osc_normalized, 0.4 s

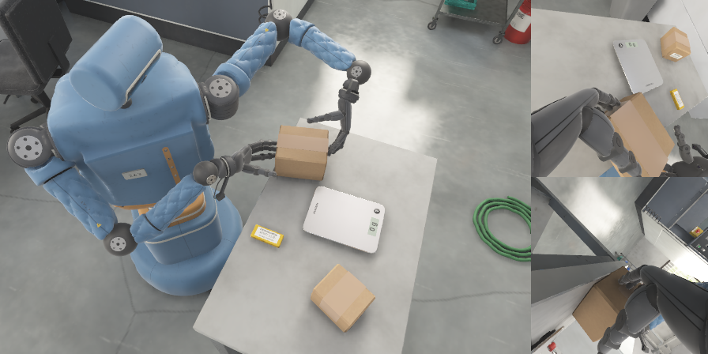R 259 356 63, 42 91 -7, -87 38 -30, 96, tips 17 -13 122, 29 106 123, 6 108 123, -18 107 121. L 250 523 109, -4 -89 -45, -66 -31 69, 96, tips 17 13 122, 29 -107 123, 6 -111 124, -18 -110 120. Camera 864 92 940, -53 21 -82, 37 93 0

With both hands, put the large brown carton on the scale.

[0.032, 0.067, 0.187, 0.000, 0.000, 0.000, -0.97, 0.000, 0.000, 0.000, 0.000, 0.000, 0.000, 0.000, -0.005, 0.008, 0.000, 0.000, 0.000, -0.044, -0.056, 0.189, -0.004, 0.000, -0.027, -1.00, 0.000, 0.000, 0.000, -0.003, 0.010, 0.005, 0.000, 0.016, -0.002, 0.003, 0.013, 0.000]
